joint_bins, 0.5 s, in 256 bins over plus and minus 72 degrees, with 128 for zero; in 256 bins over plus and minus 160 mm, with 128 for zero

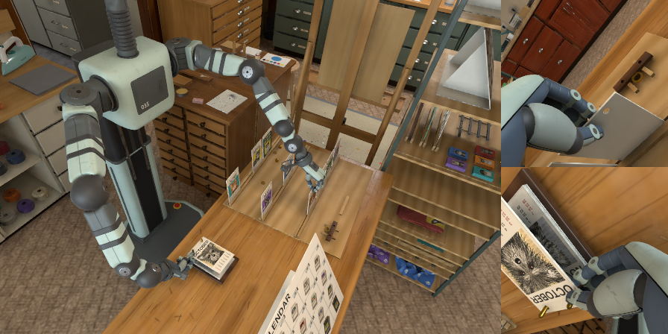R joints 78 38 22 57 -31 -49 67, 474 -239 54, -7 99 -13, 4 -13 -99, 0, tips 13 36 104, 20 45 105, 5 45 105, -8 29 53. L joints 96 11 24 56 16 5 -19, 699 215 130, 10 1 -100, -99 -9 -10, 0, tips 12 -33 104, 20 -43 104, 4 -43 106, -9 -34 52. Torso joints 824. Base. Camera 915 -620 1048, -37 61 -71, 83 55 4

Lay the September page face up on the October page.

127 128 129 127 128 127 128 0 127 120 132 129 132 130 128 133 130 128 128 128 130 128 128 130 128 128 128 0 127 129 129 128 128 128 128 128 128 128 127 125 128 128 128 128
